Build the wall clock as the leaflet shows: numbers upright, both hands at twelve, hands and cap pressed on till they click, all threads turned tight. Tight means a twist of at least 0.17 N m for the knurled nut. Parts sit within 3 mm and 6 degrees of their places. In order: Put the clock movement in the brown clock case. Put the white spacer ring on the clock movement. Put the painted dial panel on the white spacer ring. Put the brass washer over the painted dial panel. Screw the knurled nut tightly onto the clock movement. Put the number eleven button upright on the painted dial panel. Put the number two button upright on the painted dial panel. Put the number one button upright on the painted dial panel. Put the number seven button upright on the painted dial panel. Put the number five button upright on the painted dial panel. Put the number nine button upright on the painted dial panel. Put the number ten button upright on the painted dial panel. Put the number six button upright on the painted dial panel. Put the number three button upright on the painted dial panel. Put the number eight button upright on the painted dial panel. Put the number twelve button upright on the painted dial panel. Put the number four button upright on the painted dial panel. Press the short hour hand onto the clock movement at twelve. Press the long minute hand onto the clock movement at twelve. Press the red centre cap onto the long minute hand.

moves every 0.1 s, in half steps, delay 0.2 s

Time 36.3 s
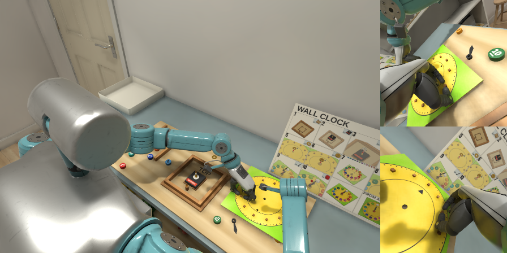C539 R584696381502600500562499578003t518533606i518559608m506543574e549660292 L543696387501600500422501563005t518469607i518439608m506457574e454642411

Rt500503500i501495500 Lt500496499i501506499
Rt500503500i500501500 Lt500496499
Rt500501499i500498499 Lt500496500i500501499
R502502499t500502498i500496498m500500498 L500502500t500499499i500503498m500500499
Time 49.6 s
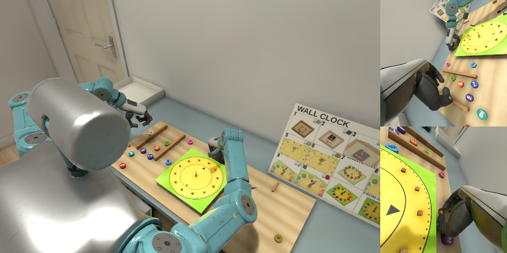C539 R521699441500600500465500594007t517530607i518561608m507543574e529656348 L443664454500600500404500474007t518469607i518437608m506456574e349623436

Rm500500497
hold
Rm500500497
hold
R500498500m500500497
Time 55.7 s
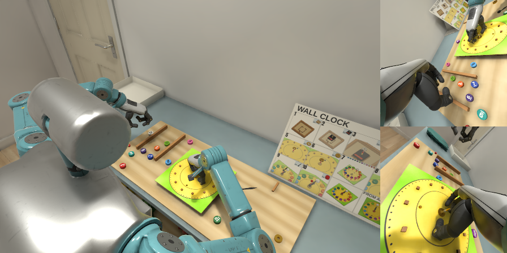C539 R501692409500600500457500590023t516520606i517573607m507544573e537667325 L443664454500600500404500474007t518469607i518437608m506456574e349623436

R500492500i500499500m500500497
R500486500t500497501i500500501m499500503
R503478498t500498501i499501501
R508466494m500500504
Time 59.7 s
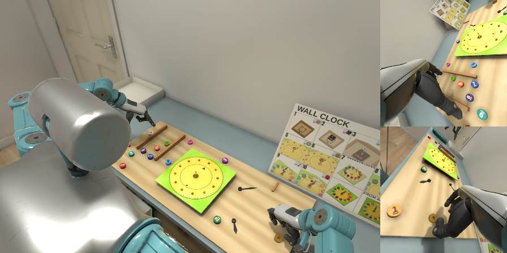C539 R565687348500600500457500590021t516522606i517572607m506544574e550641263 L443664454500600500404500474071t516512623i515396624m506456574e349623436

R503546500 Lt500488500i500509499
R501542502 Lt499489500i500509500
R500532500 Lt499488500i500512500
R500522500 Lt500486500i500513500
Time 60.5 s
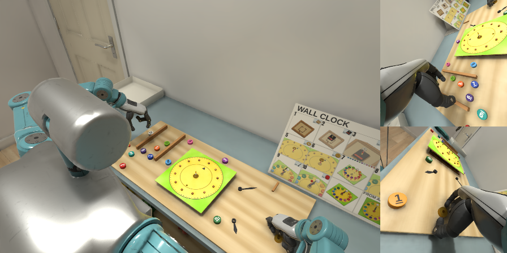C539 R566699349500600500457500590021t516522606i517572607m506544574e548647265 L443664454500600500404500474028t515484624i515425625m506456574e349623436

Lt500501500i500502500
Rt500503500i500498501 L503500500t500499500i500502500
Rt501505500i501495501 L511504504500496500500t501490499i501509499m500500498
L522510508500494500500t500498500i500499500m500501500
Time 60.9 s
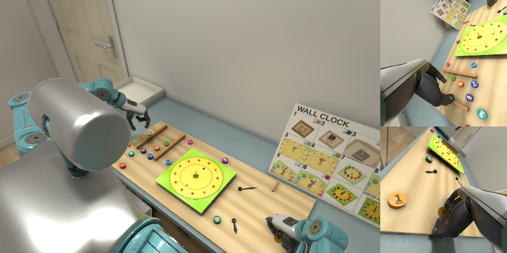C539 R566699349500600500457500590021t516522606i517572607m506544574e548647265 L443664454500600500404500474023t515481624i515429625m506456574e349623436

Ri501495500 L537520512500492500500m500500501
Rt500502500i500495500 L552528515500490500500i499495501
Ri500495500 L568538523500484500500t500501500
Rt500502500i500495500 L579548527500482500500
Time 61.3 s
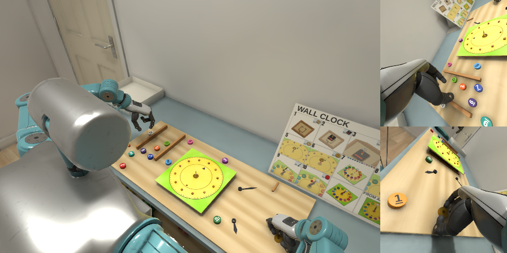C539 R566699349500600500457500590013t517527606i518566607m506544574e548647265 L449667456500600500405500469020t515478624i516429625m506456574e353624438

Rt500500499i500499500 L572550525502484499500
Rt501504498i501496498m500500498 L555548518502488499500
Rt501508496i502493496m500500497 L531536511
R500500500t501509497i502492496m500500497 L514526505502496499500
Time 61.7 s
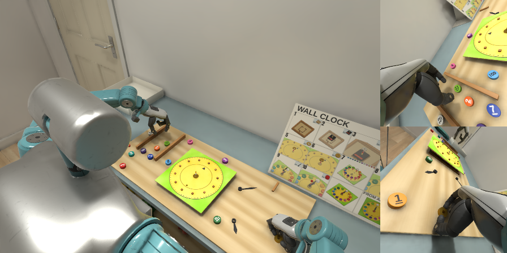C539 R566699349500600500457500590011t517527606i518563607m506544574e548647265 L464676461500600500409500458021t515478624i515428626m506456574e368630445

R500494500t501510496i502490496m500500497 L504514502
R500486500500498500500i501489496m500500497
R495474504500496500500m500500497 L500500500
R489466511500490500500m500500497
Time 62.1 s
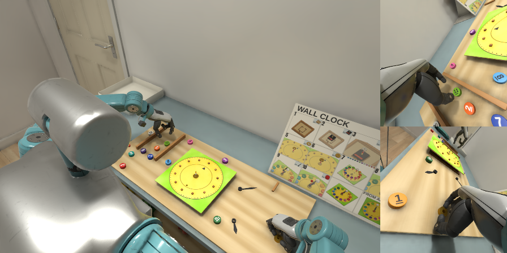C539 R566699348500600500457500590009t517529606i519563607m506544570e548646265 L467681463500600500410500456021t515478624i515428626m506456574e372633446

R471466528500474500500
R450470546500458500500m500500497
R429474565500442500500
R414476579500428500500m500500497
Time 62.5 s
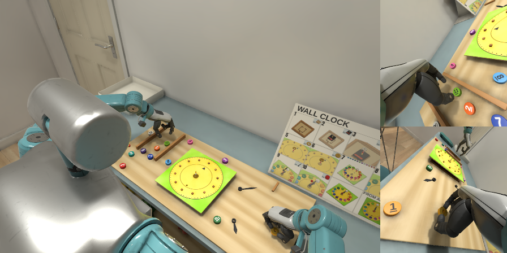C539 R561692353500600500445500583009t517529607i518563608m507544567e549647268 L467681462500600500410500456021t515478624i515428626m506456574e372633446

R408480587500422500500
R406482588500422500500
R405484586500422500500
R405486586500422500500e486478645
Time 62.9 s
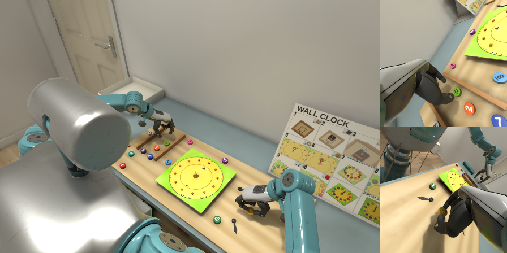C539 R543688369500600500410500544009t518529607i518563608m507544563e552655291 L467681462500600500410500456021t515478624i515428626m506456574e372633446

R406490588500422500500e483454642
R406490588500422500500e470440642
R405492586500422500500e452430644
R408492584500424500500e431422639
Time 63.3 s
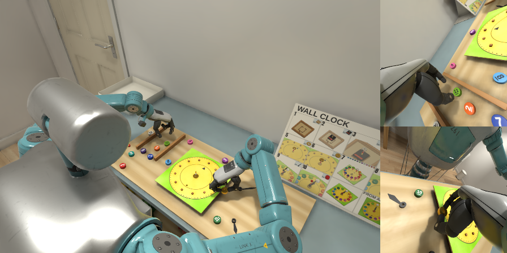C539 R523685388500600500401500487009t518529607i518563608m507544563e549652323 L467681462500600500410500456021t515478624i515428626m506456574e372633446

R421494571501434502500e419430618
R437496559503448500500e419446591
R458498540502464499500e435464560
R473500524502478499500e457480539
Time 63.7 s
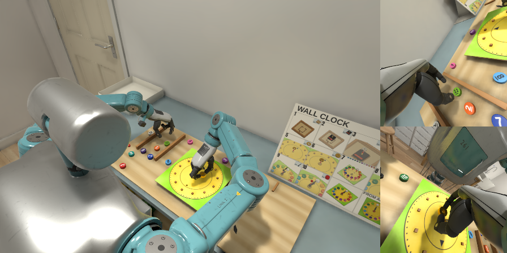C539 R505683404499600499421499439009t518529607i518563608m507544563e535637352 L467681463500600500410500456021t515478624i515428626m506456574e372633446

R489500511
R495498504
R500500500500500500500
hold
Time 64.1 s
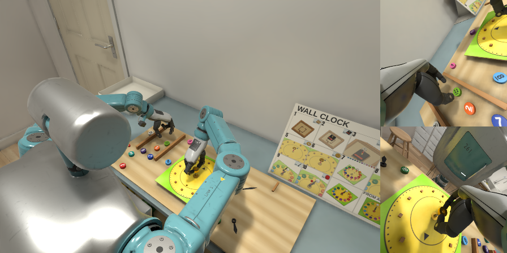C539 R500683409500600500430500429009t518529607i518563608m507544563e525632361 L467681463500600500410500456021t515478624i515428626m506456574e372633446

hold
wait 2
R498504501
R497508500e500496500
R497510500e500494500
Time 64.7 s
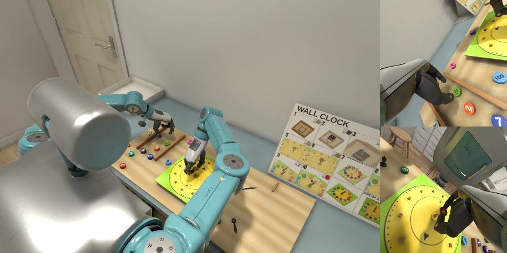C539 R500683409500600500430500429009t518529607i518563608m507544563e525632361 L467681462500600500410500456021t515478624i515428626m506456574e372633446

R500510500
R500512500
R500512500
R500512500
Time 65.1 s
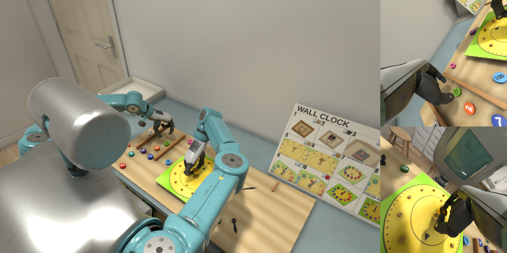C539 R500685409500600500430500429009t518529607i518563608m507544563e524631361 L467681462500600500410500456021t515478624i515428626m506456574e372633446

R500512500
R500512500
R500510500
R500510500
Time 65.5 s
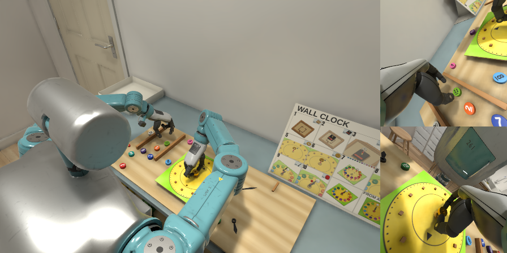C539 R500688409500600500430500429009t518529607i518563608m507544563e524633361 L467681462500600500410500456021t515478624i515428626m506456574e372633446

R501512502
R500500500
hold
hold
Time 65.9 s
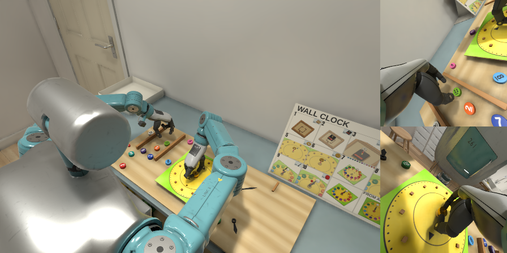C539 R500690409500600500430500429009t518529607i518563608m507544563e523634361 L467681462500600500410500456021t515478624i515428626m506456574e372633446

hold
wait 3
R501500502
R501502502
R500502500
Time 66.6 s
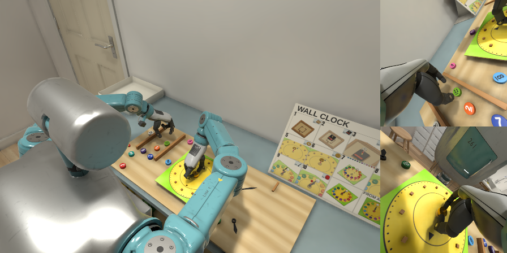C539 R500689409500600500430500429009t518529607i518563608m507544563e524634361 L467681462500600500410500456021t515478624i515428626m506456574e372633446

hold
R500502500
R500504500
hold
R500502500
